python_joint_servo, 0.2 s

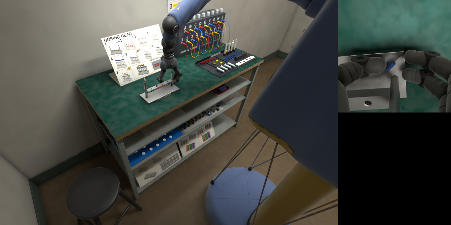R joints 107 1 -127 95 -52 15 -78, 715 124 818, -2 0 -100, -15 -99 0, 24, tips 0 -24 158, 15 23 160, -15 22 160. Torso joints 672. Base. Camera -54 722 1474, 58 -45 -68, -62 -79 -1
arm.servo_j([1.868, 0.022, -2.215, 1.666, -0.914, 0.256, -1.362])
arm.gripper.move(0.024)
arm.move_thumb(0.000, -0.024, 0.158)
arm.move_index(0.015, 0.023, 0.160)
arm.move_middle(-0.015, 0.022, 0.160)
torso.move(0.672)
base.move(0.000, 0.000, 0.000)

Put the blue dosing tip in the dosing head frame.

arm.servo_j([1.867, 0.021, -2.215, 1.665, -0.915, 0.256, -1.362])
arm.gripper.move(0.018)
arm.move_thumb(0.000, -0.021, 0.158)
arm.move_index(0.015, 0.018, 0.160)
arm.move_middle(-0.015, 0.017, 0.160)
